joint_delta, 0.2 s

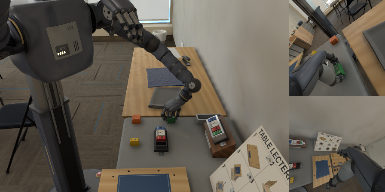R joints 128 12 -84 115 -87 96 -76, 370 47 1310, 0 0 -100, 100 0 0, 96, tips 15 -12 123, 21 106 124, 4 106 125, -13 107 122, -28 104 102. L joints 18 56 -45 71 91 -86 -137, 324 416 770, 0 1 -100, 72 70 1, 38, tips 15 -20 124, 24 -74 126, 6 -74 125, -10 -40 64, -21 -39 57. Torso joints 810. Base. Camera 869 -493 1517, -54 68 -50, 79 61 -2

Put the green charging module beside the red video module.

R500500500501500500501500 L496521508534510492518485t504459484i498523493m500522492r500500497l501500498 B500500500
